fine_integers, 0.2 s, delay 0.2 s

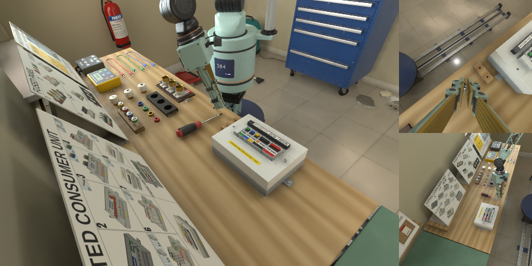R 658 187 63, -3 33 -94, 96 28 7, 7. Base. Camera 1275 465 534, -63 -39 -67, -44 89 -10
65819,18743,6329,-17282,-23231,-3697,719,0,0,0

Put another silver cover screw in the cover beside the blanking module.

70936,22796,8860,-16581,-18446,-8402,0,0,4,0
